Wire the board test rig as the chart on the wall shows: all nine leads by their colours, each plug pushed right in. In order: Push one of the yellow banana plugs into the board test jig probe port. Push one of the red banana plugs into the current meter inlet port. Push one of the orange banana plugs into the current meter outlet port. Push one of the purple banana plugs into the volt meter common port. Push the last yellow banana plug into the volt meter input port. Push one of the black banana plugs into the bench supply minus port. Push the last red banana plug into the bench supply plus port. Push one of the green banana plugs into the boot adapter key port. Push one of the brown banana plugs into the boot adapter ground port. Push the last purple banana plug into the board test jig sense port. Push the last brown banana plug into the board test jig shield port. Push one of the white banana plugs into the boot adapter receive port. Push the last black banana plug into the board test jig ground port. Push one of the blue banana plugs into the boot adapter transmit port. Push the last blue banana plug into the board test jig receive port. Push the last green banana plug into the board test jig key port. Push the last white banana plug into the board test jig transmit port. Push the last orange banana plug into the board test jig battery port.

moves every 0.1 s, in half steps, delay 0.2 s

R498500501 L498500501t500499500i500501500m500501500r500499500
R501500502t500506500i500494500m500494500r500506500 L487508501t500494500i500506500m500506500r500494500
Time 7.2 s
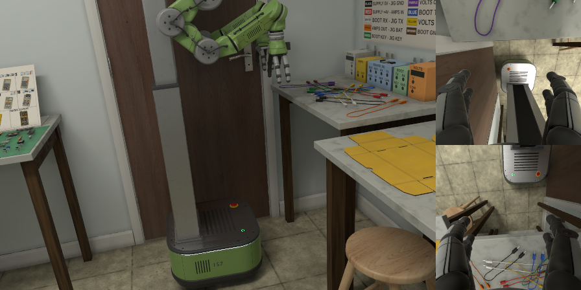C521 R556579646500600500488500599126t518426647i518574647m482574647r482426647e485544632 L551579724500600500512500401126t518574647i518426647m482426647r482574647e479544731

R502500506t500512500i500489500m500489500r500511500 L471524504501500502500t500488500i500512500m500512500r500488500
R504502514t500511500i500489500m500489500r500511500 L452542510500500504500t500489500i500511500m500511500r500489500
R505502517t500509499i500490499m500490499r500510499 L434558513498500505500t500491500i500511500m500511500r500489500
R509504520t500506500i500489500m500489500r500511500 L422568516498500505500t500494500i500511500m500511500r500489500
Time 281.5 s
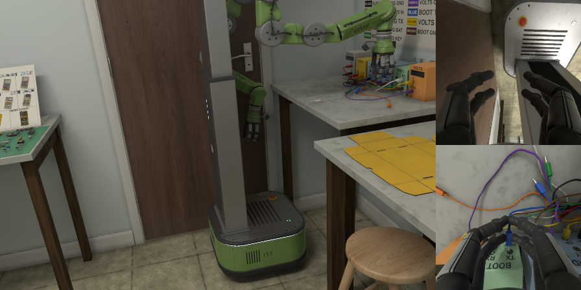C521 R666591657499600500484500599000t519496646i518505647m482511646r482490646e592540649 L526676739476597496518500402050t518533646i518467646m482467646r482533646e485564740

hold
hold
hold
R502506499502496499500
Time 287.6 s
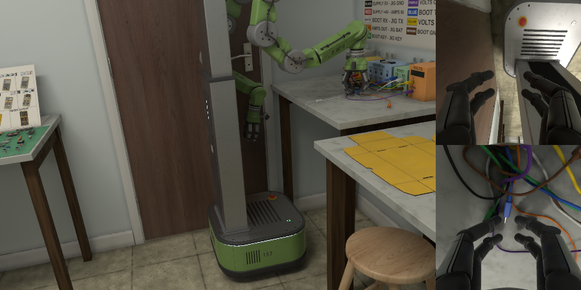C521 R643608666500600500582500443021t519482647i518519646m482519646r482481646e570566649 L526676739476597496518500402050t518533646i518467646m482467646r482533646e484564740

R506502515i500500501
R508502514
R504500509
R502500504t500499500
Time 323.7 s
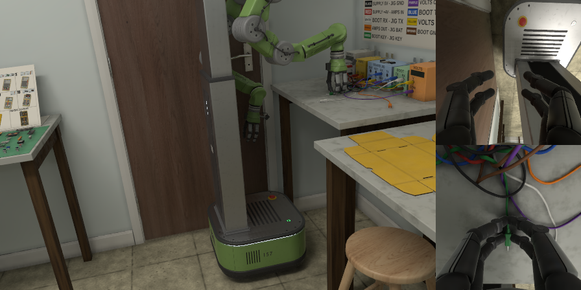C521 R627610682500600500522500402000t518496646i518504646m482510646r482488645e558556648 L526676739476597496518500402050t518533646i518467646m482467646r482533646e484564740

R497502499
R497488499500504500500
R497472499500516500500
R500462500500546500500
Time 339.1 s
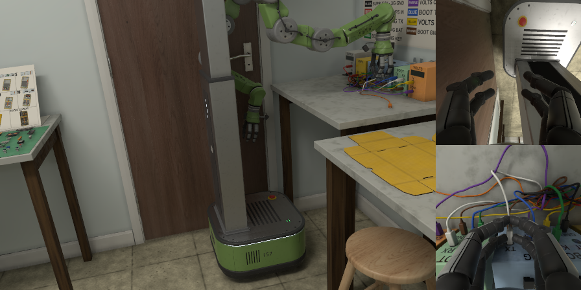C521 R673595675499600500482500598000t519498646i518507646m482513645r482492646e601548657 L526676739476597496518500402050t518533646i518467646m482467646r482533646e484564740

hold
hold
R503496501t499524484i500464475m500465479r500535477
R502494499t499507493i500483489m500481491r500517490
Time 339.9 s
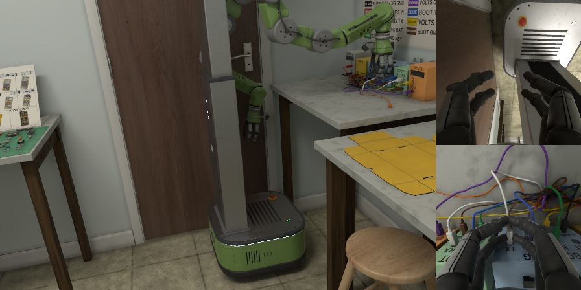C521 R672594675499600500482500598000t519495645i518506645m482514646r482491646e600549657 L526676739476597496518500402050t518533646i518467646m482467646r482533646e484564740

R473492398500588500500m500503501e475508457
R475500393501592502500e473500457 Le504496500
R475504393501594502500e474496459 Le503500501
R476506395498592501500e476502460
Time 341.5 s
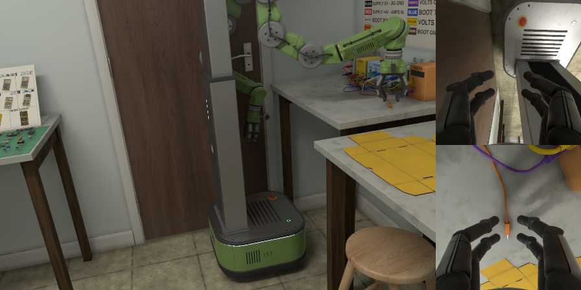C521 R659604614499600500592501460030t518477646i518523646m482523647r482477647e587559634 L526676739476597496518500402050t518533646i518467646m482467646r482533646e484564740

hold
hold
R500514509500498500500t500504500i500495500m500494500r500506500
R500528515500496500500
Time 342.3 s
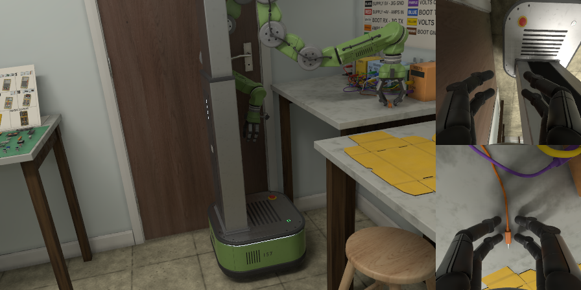C521 R659610616500600500592500461021t518482646i518518646m482517647r482483646e586561635 L526676739476597496518500402050t518533646i518467646m482467646r482533646e484564740

Rt500504500i500496500m500496500r500504500
Rt500504500i500495500m500495500r500505500
R498504501t500504500i500495500m500500501r500499500
Rt500504500i500495500m500501500r500499500
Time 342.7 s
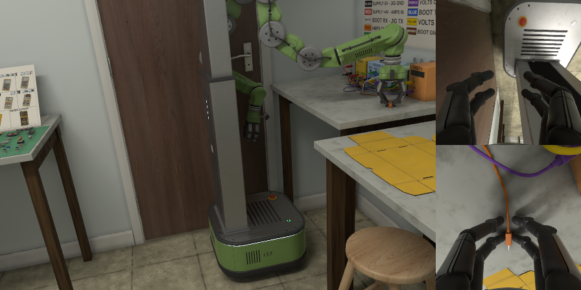C521 R659610616500600500592500461011t518487646i518513646m482513647r482487646e586562635 L526676739476597496518500402050t518533646i518467646m482467646r482533646e484564740

Rt500504500i500495500m500501500
Rt500504500i500495500
Rt500504500i500495500
Rt500505500i500495500
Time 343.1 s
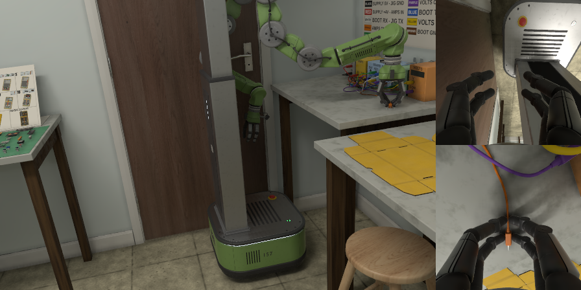C521 R659610616500600500592500461001t518492646i518508647m482513647r482486646e586562635 L526676739476597496518500402050t518533646i518467646m482467646r482533646e484564740

Rt500506500i500494500
Rt500506499i500493499
Rt500508496i500489495m500490497r500509497
Rt500519489i500473484m500474487r500525488
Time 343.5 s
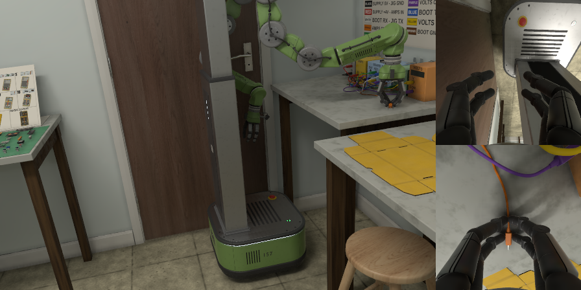C521 R659610616501600500592499461000t518493648i518507648m482514647r482486647e586562635 L526676739476597496518500402050t518533646i518467646m482467646r482533646e484564740

R496508502t500529481i500460471m500462476r500537477
R496496502499496503500t500530480i500458468m500460472r500540473
R494476502501494502500
R483456512500482500500m500461473
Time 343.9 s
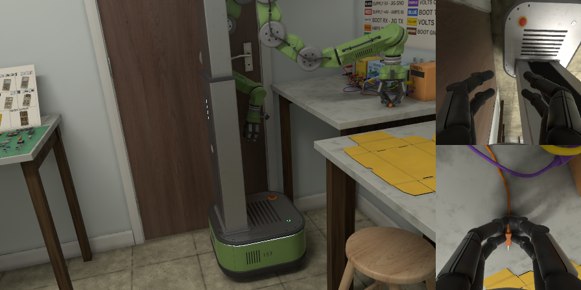C521 R659610616500600500592500462000t518497646i518505646m482511646r482489646e586562635 L526676739476597496518500402050t518533646i518467646m482467646r482533646e484564740

R460448533500460500500
R441448556500444500500
R432456573500438500500
R433466586499438503500e433472531 Le500498500
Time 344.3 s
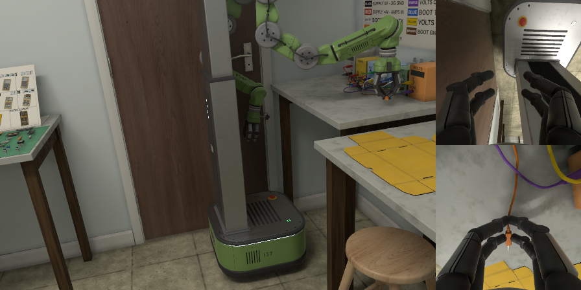C521 R655603619500600500597500476000t518496646i518506647m482510646r482489646e583560636 L526676739476597496518500402050t518533646i518467646m482467646r482533646e484564740

R446476596499436503500e442470527
R460482604501436502500e458476525 Le506496499
R473488608501438502500
R481490611502438504500
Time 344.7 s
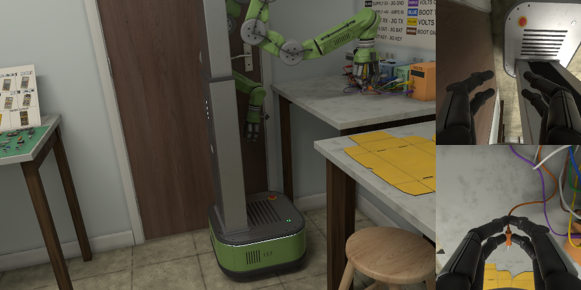C521 R641595639501600499596499526000t518497646i518506647m482510646r482489645e569556643 L526676739476597496518500402050t518533646i518467646m482467646r482533646e485564740

R483490612502436504500
R486490613503436501500
R490490613502436499500
R499488614503436501500
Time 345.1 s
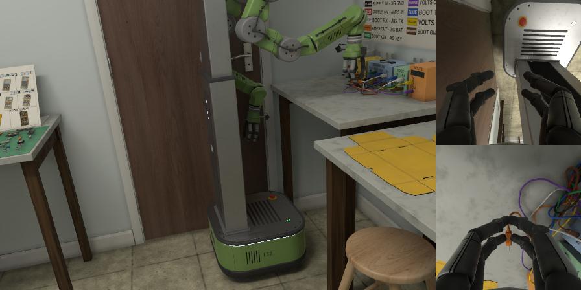C521 R637593662500600499575501566000t518497646i518506647m482510646r482489645e566553647 L526676739476597496518500402050t518533646i518467646m482467646r482533646e485563740

R512488613503438501500
R516490591503450501500
R508494549502472499500
R502498514
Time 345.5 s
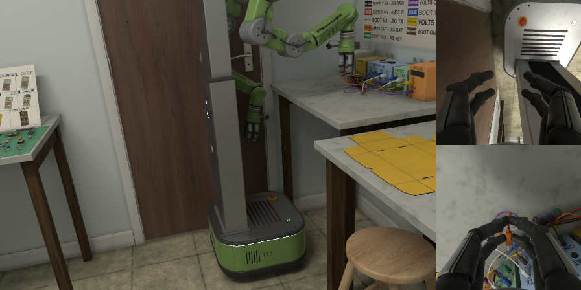C521 R638591685500600499539501592000t518497646i518506647m482510646r482489645e571550653 L526676739476597496518500402050t518533646i518467646m482467646r482533646e485563740

hold
hold
hold
hold
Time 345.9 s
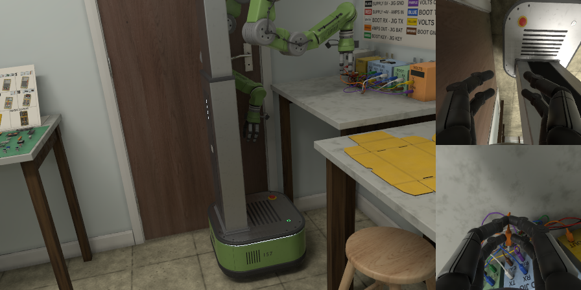C521 R639590689500600500532500595000t518497646i518506647m482510646r482489645e573549656 L526676739476597496518500402050t518533646i518467646m482467646r482533646e485563740

hold
hold
hold
hold
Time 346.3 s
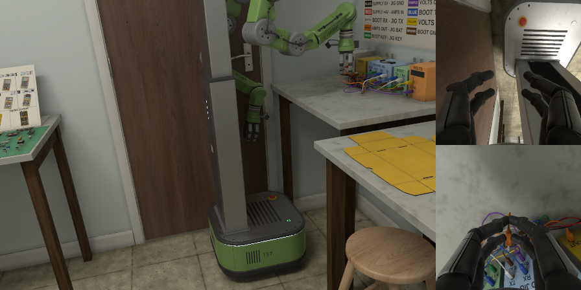C521 R639590689500600500532500595000t518497646i518506647m482510646r482489645e573549656 L526676739476597496518500402050t518533646i518467646m482467646r482533646e485563740

hold
R523494538500474500500
R549492572500448500500
R572494576500438500500
R581504556502440499500
R570512540502456499500e558474534 Le500502500
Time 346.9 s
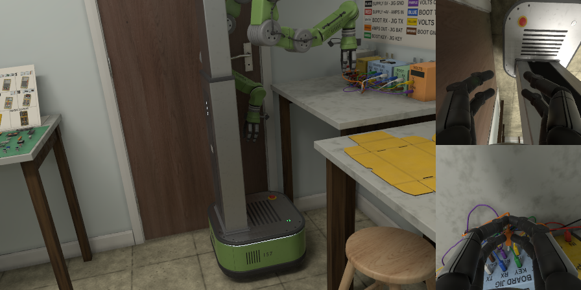C521 R645589698500600499509501600000t518497646i518506647m482510646r482489645e579547661 L526676739476597496518500402050t518533646i518467646m482467646r482533646e485563740

R546516526502476499500
R521510513503490497500
hold
hold
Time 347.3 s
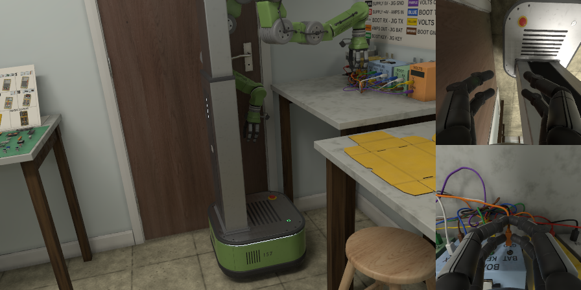C521 R658592706498600499482501598000t518497646i518506647m482510646r482489645e592541669 L526676739475597496518500402050t518533646i518467646m482467646r482533646e485564740

hold
hold
hold
hold
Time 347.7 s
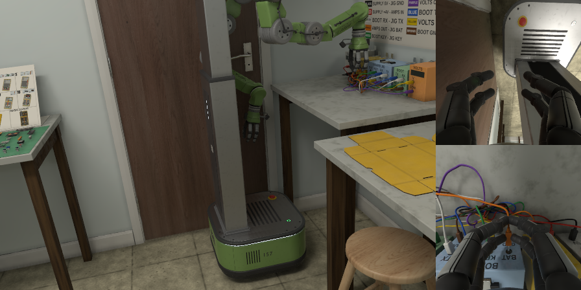C521 R658592706500600500482500598000t518497646i518506647m482510646r482489645e592542669 L526676739476597496518500402050t518533646i518467646m482467646r482533646e485564740

hold
hold
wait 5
R502504499500498500500
R506510499500494500500
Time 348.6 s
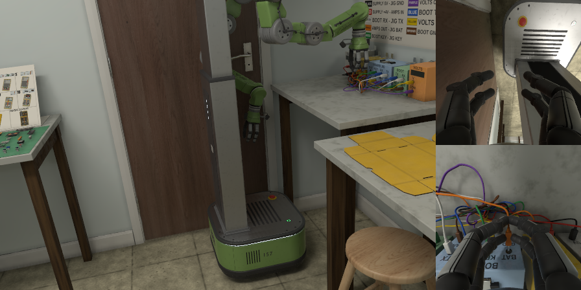C521 R658592706500600500482500598000t518497646i518506647m482510646r482489645e592542669 L526676739476597496518500402050t518533646i518467646m482467646r482533646e485564740

R509510500
R511506500
R511504500
R512502502
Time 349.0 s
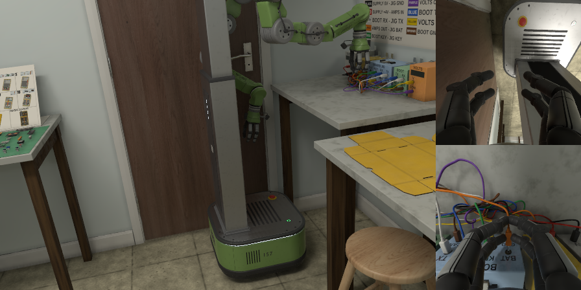C521 R660594707500600500479500598000t518497646i518506647m482510646r482489645e594542669 L526676739476597496518500402050t518533646i518467646m482467646r482533646e485564740

R512500502
R509498500
R506496499
hold
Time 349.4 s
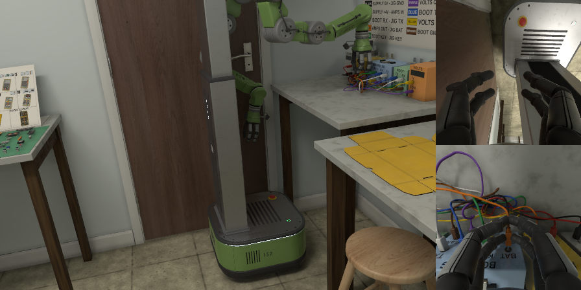C521 R662595707500600500479500598000t518497646i518506647m482510646r482489645e596541670 L526676739476597496518500402050t518533646i518467646m482467646r482533646e485564740

hold
hold
R509498500
R518498501
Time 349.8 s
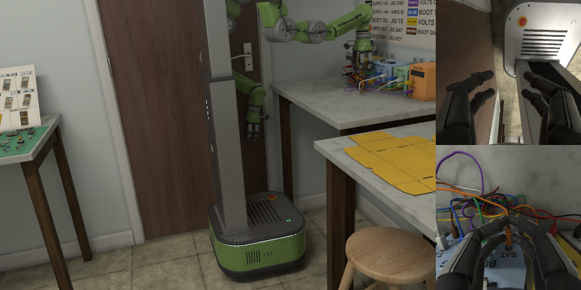C521 R663595707500600500479500598000t518497646i518506647m482510646r482489645e596541670 L526676739476597496518500402050t518533646i518467646m482467646r482533646e485564740

R523498503
R526496504
R528496503
R528500503
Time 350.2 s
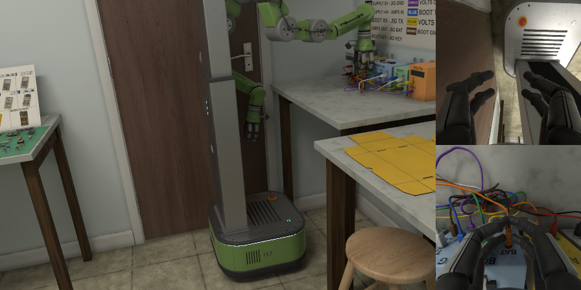C521 R665595708499600500479500598000t518497646i518506647m482510646r482489645e598540671 L526676739476597496518500402050t518533646i518467646m482467646r482533646e485564740

hold
R520498502
R511498500
R502498499
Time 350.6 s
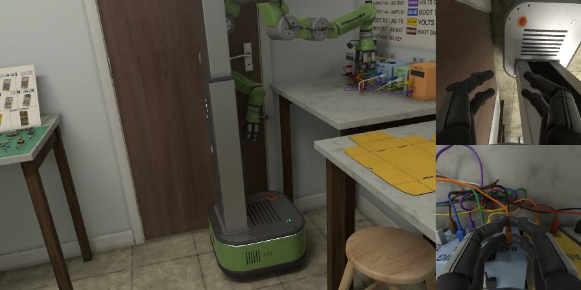C521 R666595708499600500479500598000t518497646i518506647m482510646r482489645e601539672 L526676739476597496518500402050t518533646i518467646m482467646r482533646e485564740

R502498499
hold
hold
hold
